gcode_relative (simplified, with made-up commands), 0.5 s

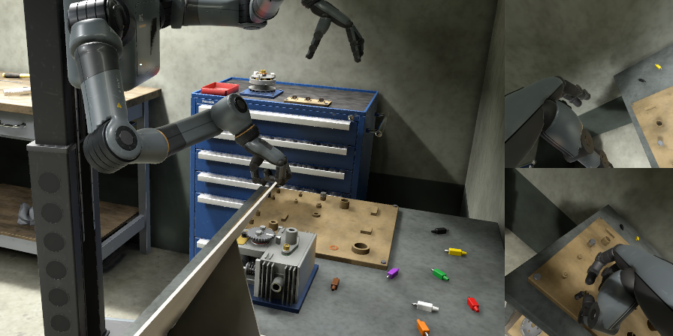R 468 -96 31, 0 1 -100, 99 -11 0, 6, tips 17 30 107, 25 62 109, 6 44 74, -13 40 67. L 606 -12 362, 0 0 -100, -100 0 0, 96, tips 17 13 122, 29 -106 123, 6 -107 125, -18 -107 121. Base. Camera 523 -1417 522, -7 95 -32, 99 9 4

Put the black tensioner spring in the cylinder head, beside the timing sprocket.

T1 G91 G1 X-0.5 Y1.0 Z-14.8 A0.0 B0.0 C0.0 S6.6
